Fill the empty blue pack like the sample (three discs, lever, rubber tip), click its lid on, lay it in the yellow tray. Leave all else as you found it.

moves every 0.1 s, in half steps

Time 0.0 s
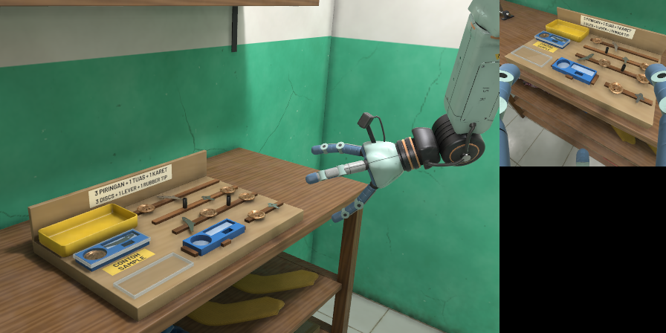C521 R538588462412543520538540583142t500418647i571541647m429541647e586490401

hold
B503499495
B511498482
B522496465
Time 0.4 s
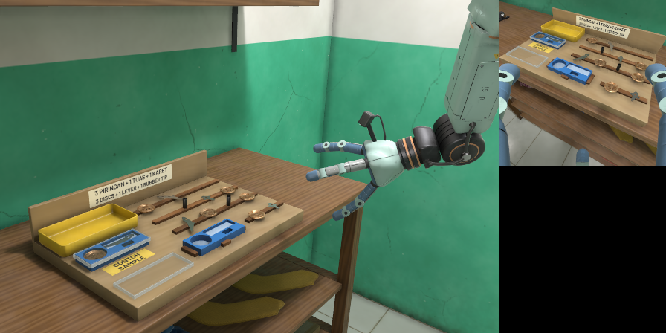C521 R539588465413543523541540582142t500418647i571541647m429541647e585490402

B532493450
B539491440
B542490435
B542490434
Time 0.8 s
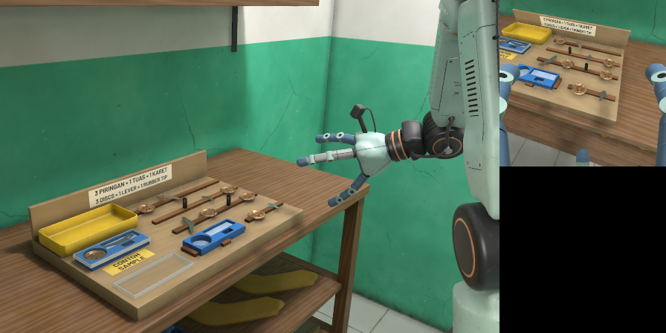C521 R540588484418543539555540573142t500418647i571541647m429541647e575490413

B538490439
B531492451
B522495465
B510498482
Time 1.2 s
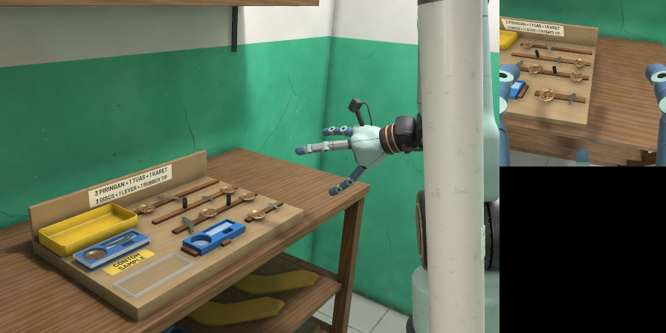C521 R543589498424543549565540565142t500418647i571541647m429541647e567490424

hold
hold
hold
hold
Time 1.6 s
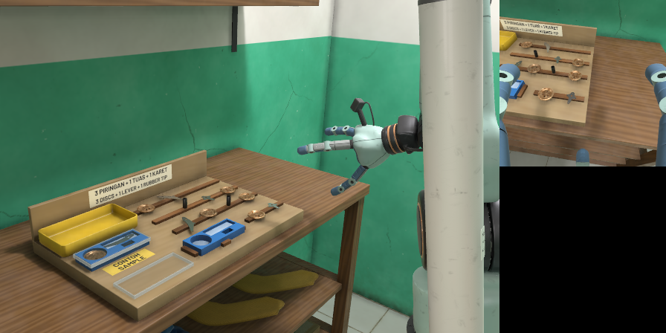C521 R543588498424543549565540564142t500418647i571541647m429541647e567490424

hold
hold
hold
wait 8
R487498500500488496500t500507500i494497500m506497500
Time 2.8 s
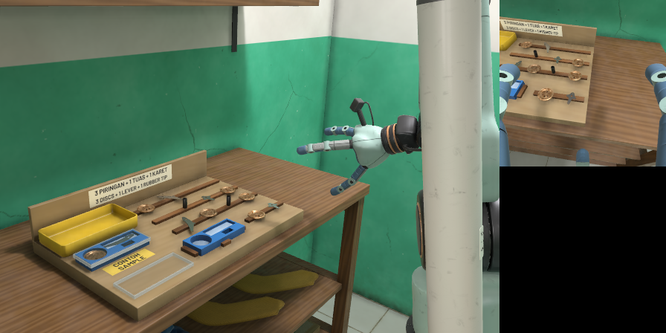C521 R543588498424543549564540565142t500418647i571541647m429541647e567490424

R471494498500476491500t500512500i490494500m510494500
R457488498500464487500t500511500i490494500m510494500
R450482497501454484500t500509499i491495499m509495499
R452480496500450482500t500506500i491495500m509495500
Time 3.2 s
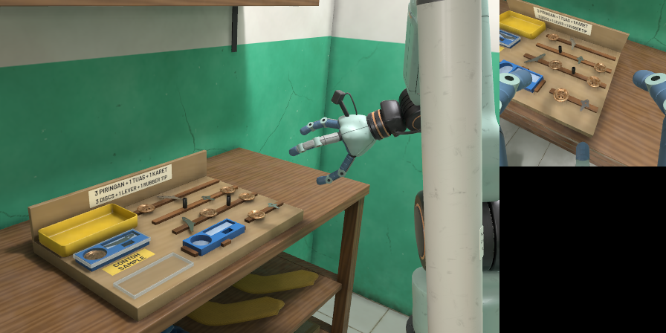C521 R533586496418552525547533582118t500432647i558533647m442533647e566490424

R455482494501450479500t500505500i490495500m510495500
R458482495503450479500t500505500i490494500m510494500
R463482497505452478500t500507500i490494500m510494500
R467486500507452477500t500508500i490494500m510494500
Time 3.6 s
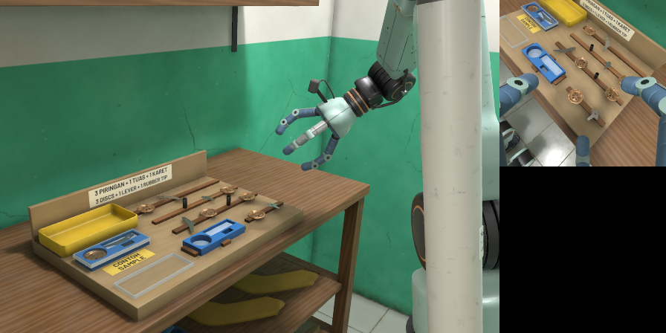C521 R525582495424565497518525595095t500440647i546527647m454527647e564491426

R470492503510452478500t500508500i490494499m510494499
R473498508510454478500t500508500i490494495m510494495
R475502512510454475500t500508500i490494491m510494491
R477508517512456474500t500509500i489494487m511494487
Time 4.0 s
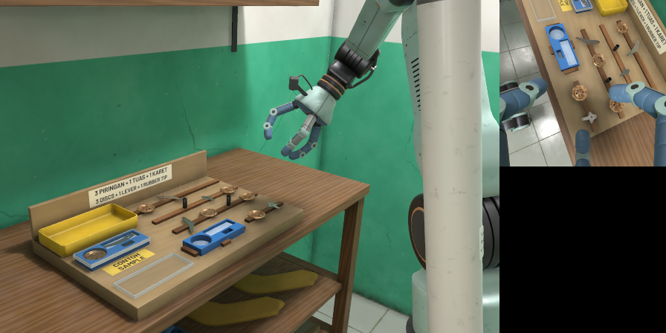C521 R520582496442579479487517598068t500450647i533519640m467519640e562493431

R477512522515456475500t500511496i496498494m504498494
R475520527518456476500t500512492i496498494m504498494
R475528532519458475500t500512489
R471534538521458475500t500510492i498498499m503498499
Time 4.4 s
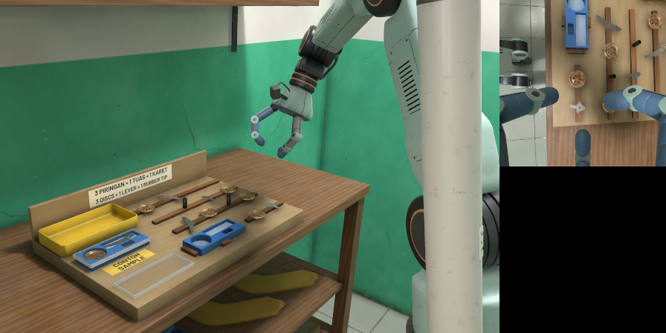C521 R515588502466591475458509590050t500465638i528516633m472516633e557497439

R468540544524458476500t500511498i490494495m510494495
R463544548527460477500t500499500i501500500m499500500
R459546550527462477500t500500497i500500499m499500499
R457544549527466478500t500498496i505503502m495503502
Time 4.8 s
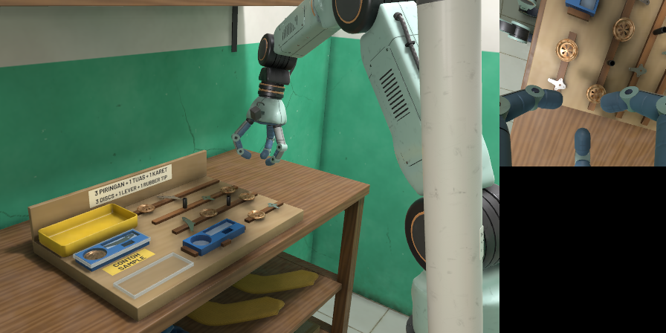C521 R507598513490599486434503575044t500468635i526515632m474515632e548504447

R458542546526470481500t500500497
R464530537521476488500
R474520525516484492500
R486510513509492496500
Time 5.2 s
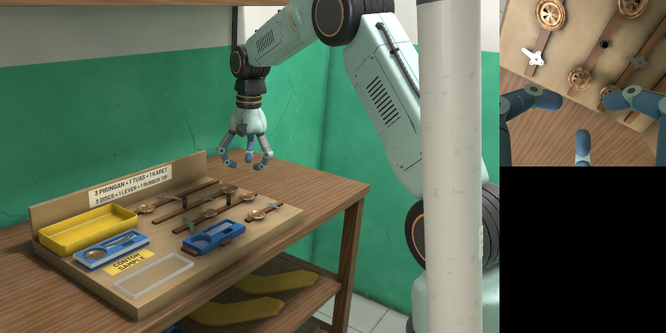C521 R501604521500600500422500563047t500468633i528516633m473516633e541510450

hold
hold
hold
hold
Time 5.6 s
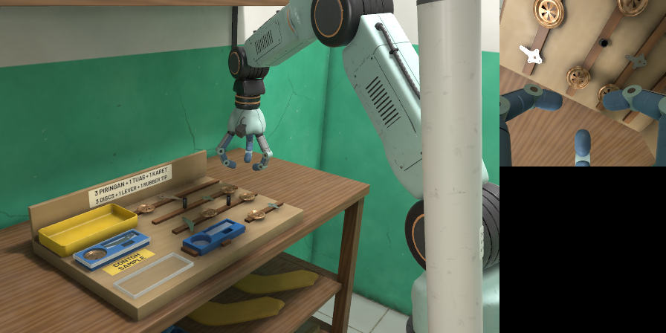C521 R501604521500600500422500563047t500468633i528516633m473516633e541510450

R503518496
R504538494
R506554493
R505560491
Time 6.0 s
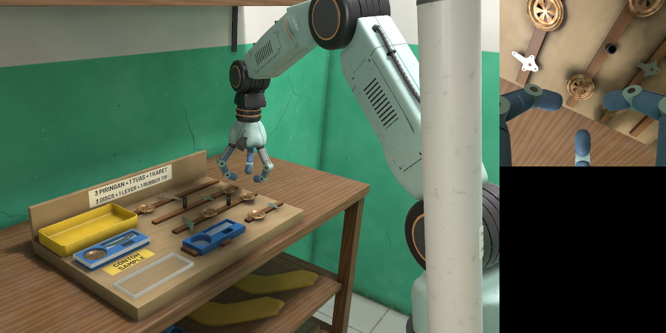C521 R502613520500600500422500563047t500468633i528516633m473516633e540512452

R505556491
R504548494
R501534497
R502522499
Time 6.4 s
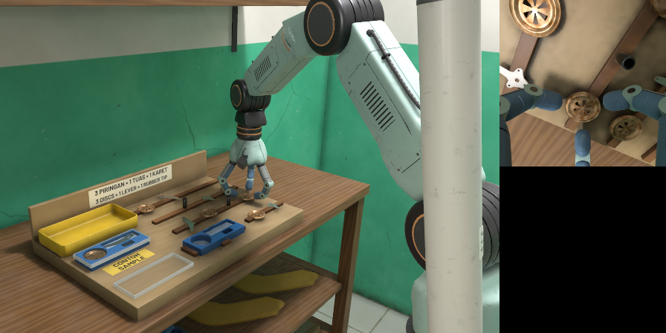C521 R502622518500600500422500563047t500468633i528516633m473516633e539514454

R500512500
hold
R500500500
hold
Rt500504500i496498500m505497500
hold
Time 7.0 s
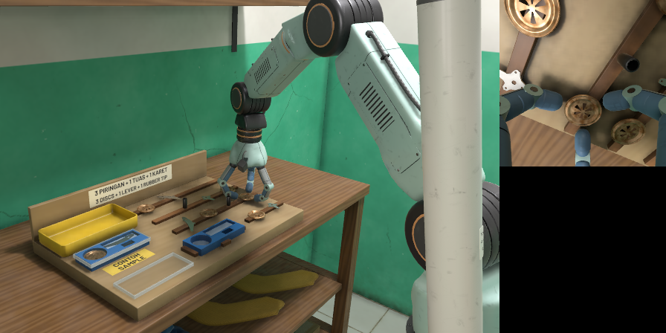C521 R502623518500600500422500563046t500469633i527516633m473515633e538515454

Ri495497500
Rt500506500i495497500m505497500
Rt500506500i495497500m505497500
Ri495497500
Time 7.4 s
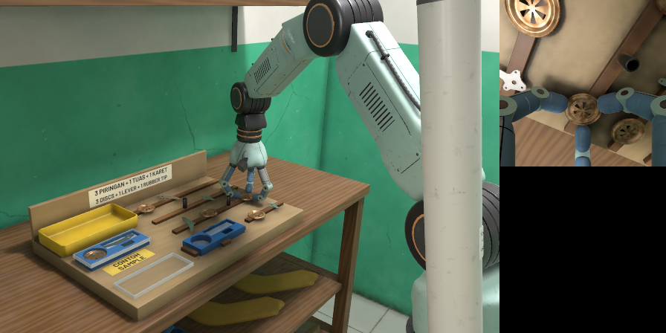C521 R502623518500600500422500563034t500474633i522513633m479512633e538515454

Rt500500498i497499498m502499498
Rt500503497i495497496m505497496
R500500500
R499480498i494497497m506497497
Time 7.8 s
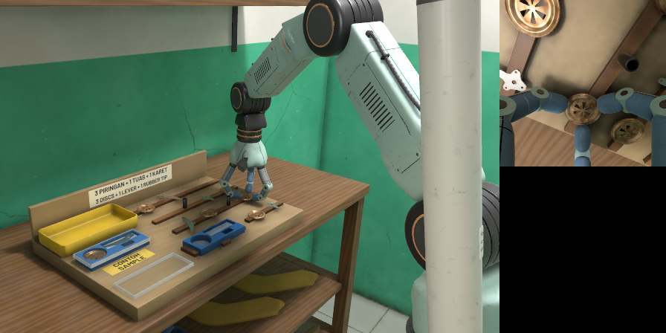C521 R502623518500600500422500563034t500474633i522512633m479512633e538515454

R497460493t500504498i493496497m507497497
R486454465t500505498i493496496m508496496
R474460435t500505497i492496495
R467476416
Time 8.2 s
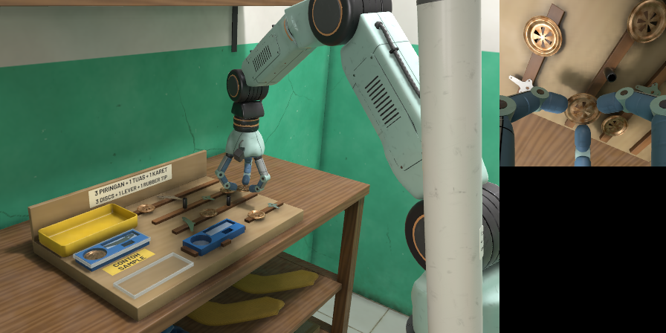C521 R499614511500600500422500563034t500474633i522512633m479512633e540509447

R462490405
R460498401
R460500401
R462500405
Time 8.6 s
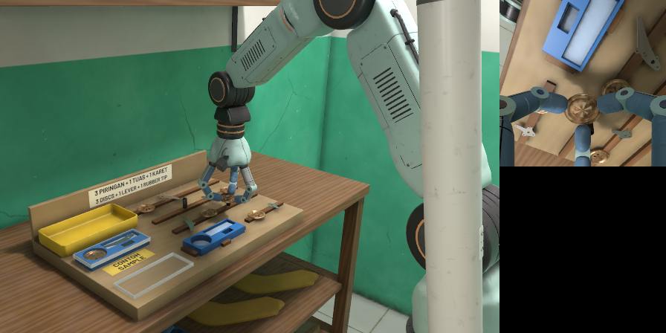C521 R491613490500600501422500563034t500474632i522512633m479512633e539502436

R462500405
R461500403
R462502405
R465510417
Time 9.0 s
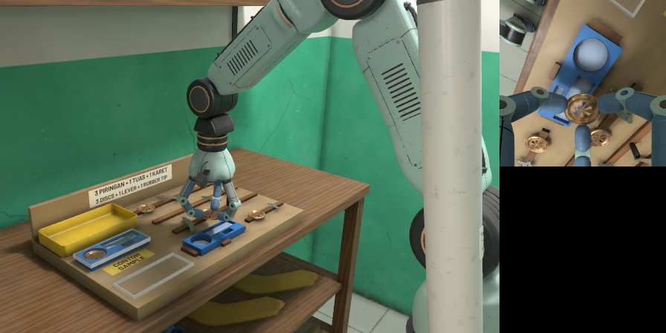C521 R483613469500600501422500563034t500474632i522512633m479512633e539499428

R473520433
R484528461
R493528486
R498516496
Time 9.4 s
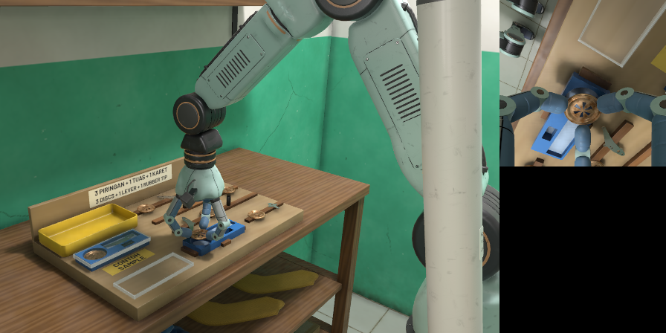C521 R479618459500600500422500563034t500474632i522512633m479512633e536500426

hold
hold
R501500502
R501502502
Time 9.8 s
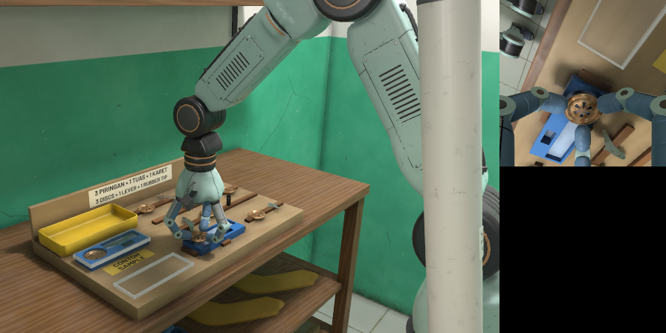C521 R479619459500600500422500563034t500474632i522512633m479512633e536500426

R501504502
R504506503
R504508503
R501506502
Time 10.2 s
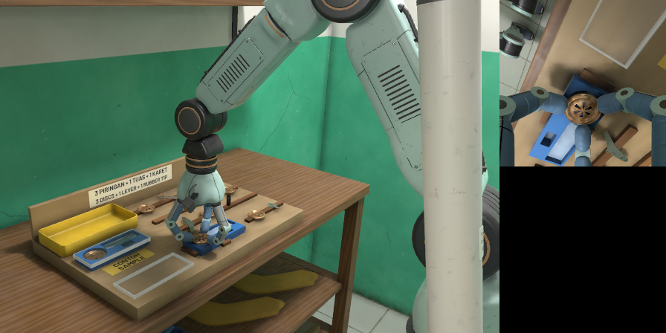C521 R479620459500600500422500563034t500474632i522512633m479512633e536500427

R500504500
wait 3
Rt500503499i496498498m504497498
Rt500499500i499500500m501500500
Rt500498500i502501500m498501500
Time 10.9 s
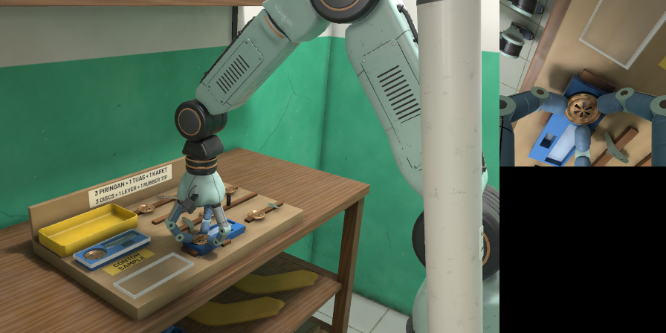C521 R479621459500600500422500563034t500474633i522512633m479512633e535500427

Rt500495500i504502500m496502500
Rt500494500i506503500m493504500
Rt500496500
Ri503502500
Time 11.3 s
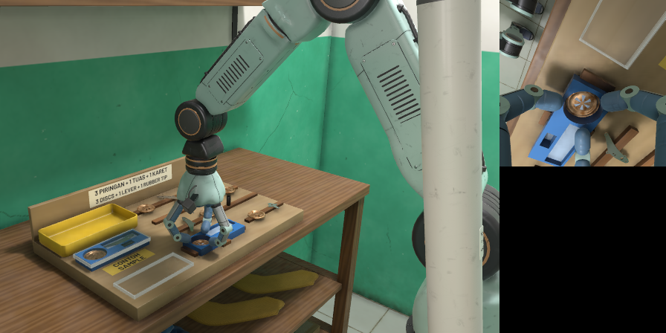C521 R479621459500600500422500563046t500468633i527515633m473515633e535500427

hold
hold
hold
R504478505
R511460515
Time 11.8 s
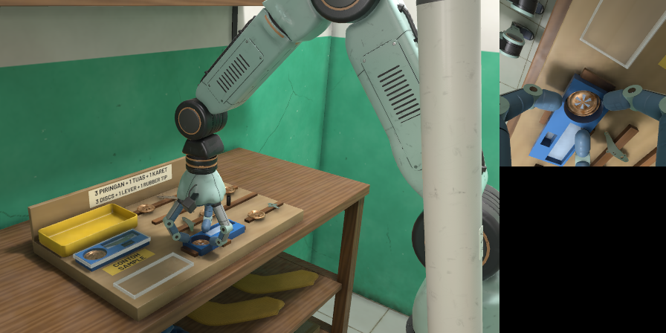C521 R480619460500600500422500563048t500468633i528516633m472516633e536500426

R530464537
R550480559
R559492569
R563498572
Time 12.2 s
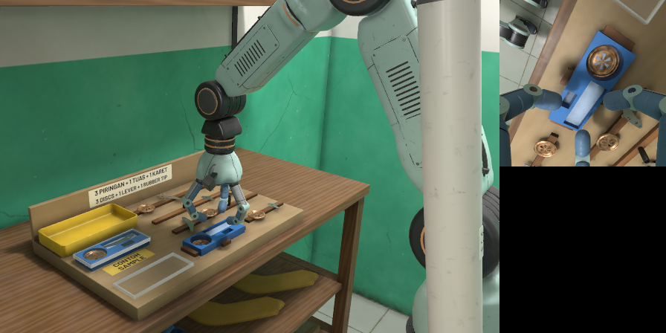C521 R489614471500600500422500563048t500468633i528516633m472516633e542498428

R563500574
R561502573
R556502567
R549502557
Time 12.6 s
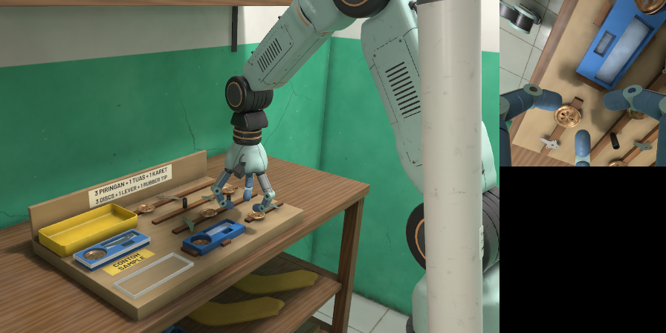C521 R502614487499600499422500563048t500468633i528516633m472516633e545498433

R538502544
R527500529
R514500516
hold
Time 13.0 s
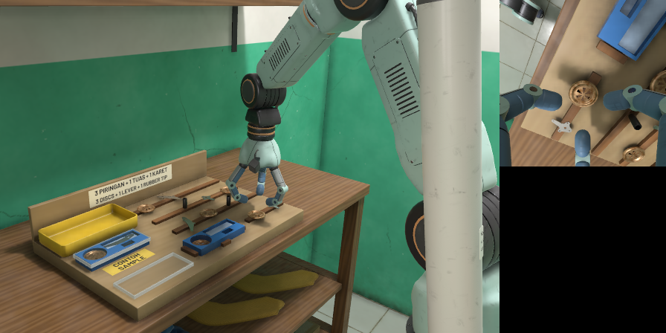C521 R508614494499600500422500563048t500468633i528516633m472516633e546499436

hold
hold
hold
R500514500
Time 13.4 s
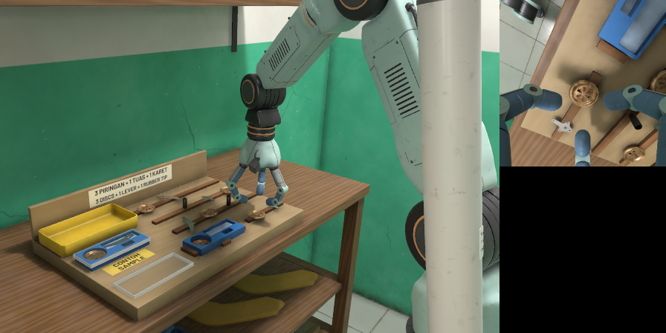C521 R508614494500600500422500563048t500468633i528516633m472516633e546499436

R497528499500502500500
R497534499
R498532501
R500524500
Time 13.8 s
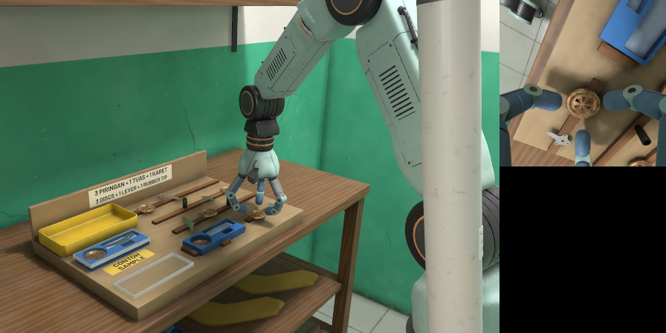C521 R508621494500600500423500564048t500468633i528516633m472516633e544502439

R500518500
R500510500
hold
hold
Rt500505500i496498500m505498500
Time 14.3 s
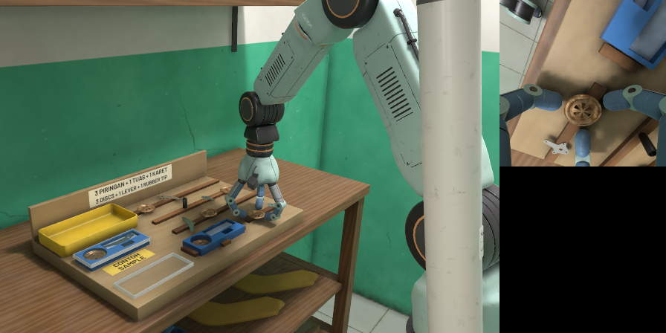C521 R508623494500600500423500564048t500468633i528516633m472516633e543502440

hold
Ri495498500
Rt500506500i495497500m505497500
Rt500506500i495497500m505497500
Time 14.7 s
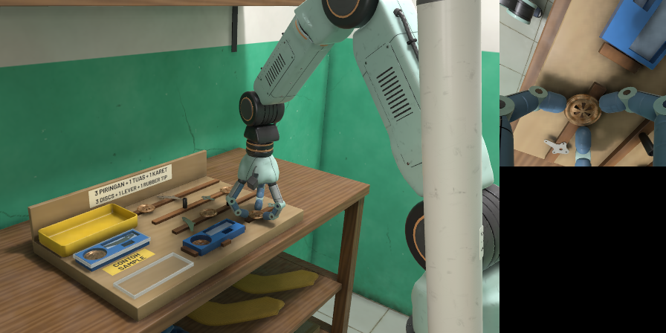C521 R508623494500600500423500564037t500473633i523514633m477514633e543502440

Ri496497500m505497500
Rt500500499i498499499m502499499
Rt500501498i495497497m505497497
R500500500t500502497i494497496m505497496
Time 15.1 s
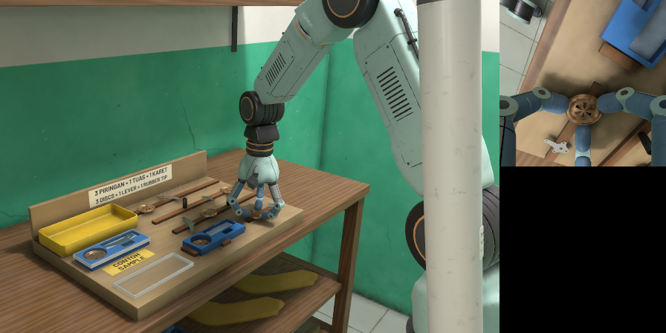C521 R508623494500600500423500564034t500475633i522512633m478513633e543502440

R499484498
R496466495m506497497
R480456476t500504498i493497496m507497496
R462458456m508497496
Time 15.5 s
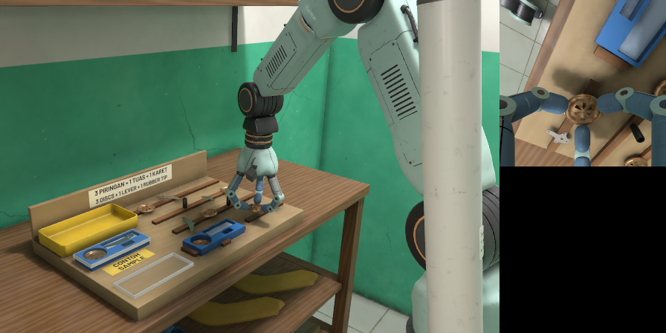C521 R506617492500600500423500564034t500475632i522512633m478512633e545500436

R449474438t500505498i492496496m508496496
R441490431
R439500427
R439502427
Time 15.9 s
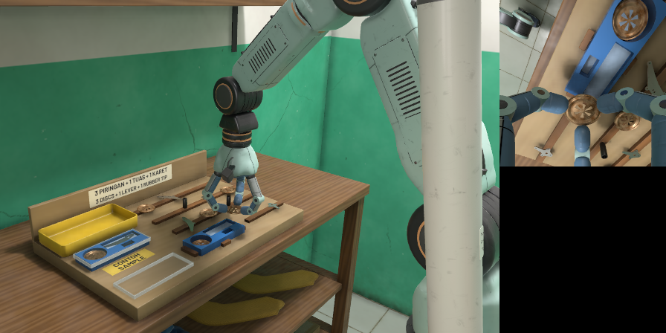C521 R494614477500600500423500564034t500475632i522512633m478512633e543498429

R439500427
R441502431
R451516443
R466530461
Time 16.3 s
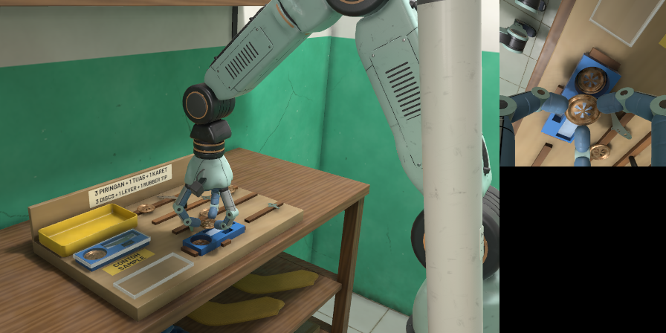C521 R482615462500600501423500564034t500475632i522512633m478512633e539498426

R481532478
R494526492
R499514498
hold
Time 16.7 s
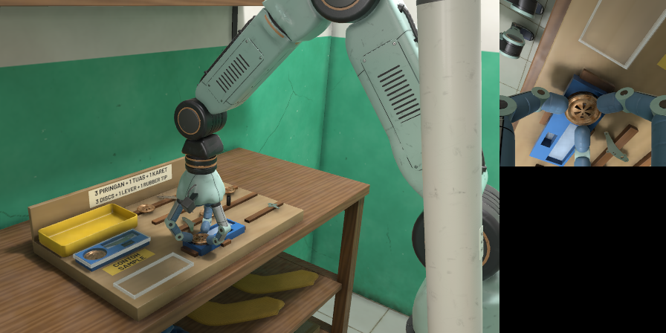C521 R479620459500600500423500564034t500475632i522512633m478512633e536500427

hold
Rt500504498i494497497m507498497
Rt500501499i498499499m502499499
Rt500499500i501501500m499500500
Rt500496500i503502500m497502500
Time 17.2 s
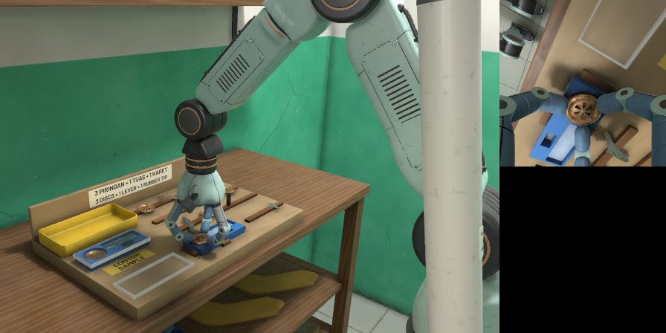C521 R479620459500600500423500564035t500474632i522512633m478512633e536500427

Rt500494501i505503500m495503500
Rt500494500i505503500m495503500
hold
hold
hold
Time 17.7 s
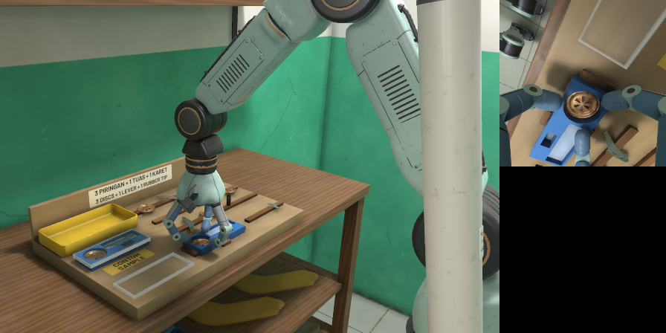C521 R479620459500600500423500564047t500468632i527516633m473515633e536500427

hold
R502480508
R500460520500498500500
R503464549500494500500
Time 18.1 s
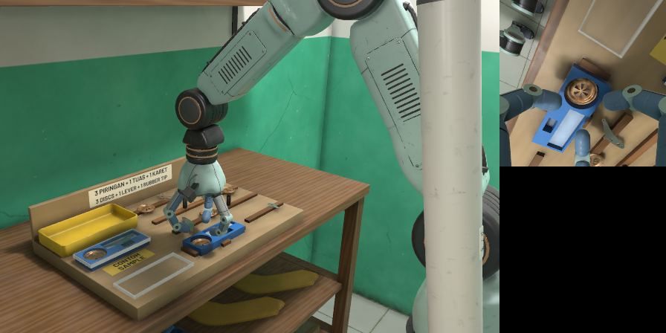C521 R479615463500600500422500563048t500468632i528516633m472516633e537499426

R504480580500492500500
R503494596500490500500
R504502598500490500500
R504502589502492499500
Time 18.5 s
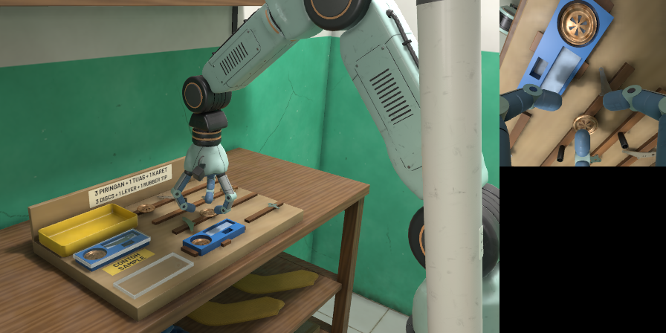C521 R480614483500600499418500557048t500468632i528516633m472516633e535503434

R504502580502492499500
R502502561502494499500
R502502541500496500500
R501500522
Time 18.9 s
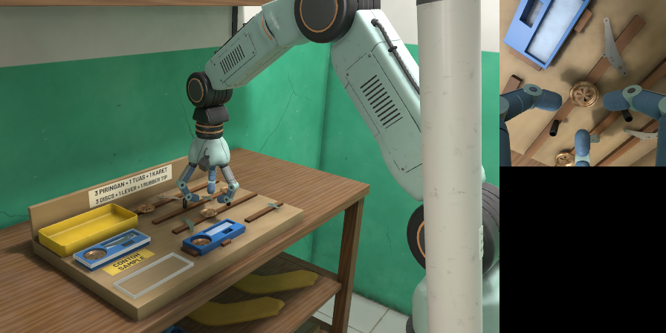C521 R481614495500600499416501554048t500468632i528516633m472516633e533508441

hold
hold
hold
hold
R499514498
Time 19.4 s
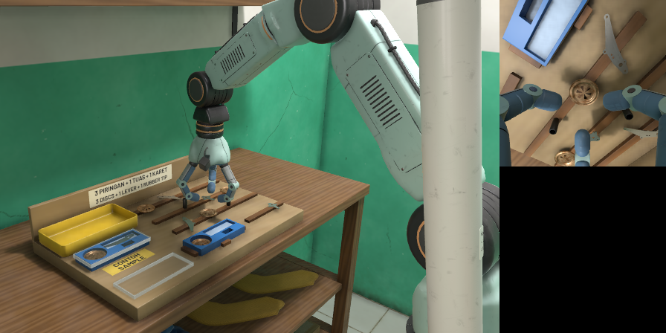C521 R481614495500600500416500554048t500468632i528516633m472516633e533508441

R498528496
R496534497
R496534497
R499526498
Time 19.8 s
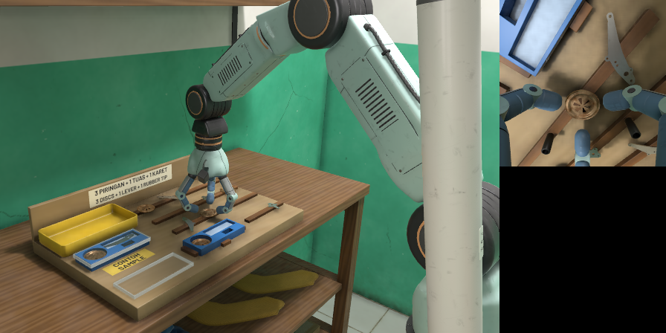C521 R480621494500600499416500554048t500468632i528516633m472516633e531511443

R499518498
hold
R500502500
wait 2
Rt500505501i495498500m504498500
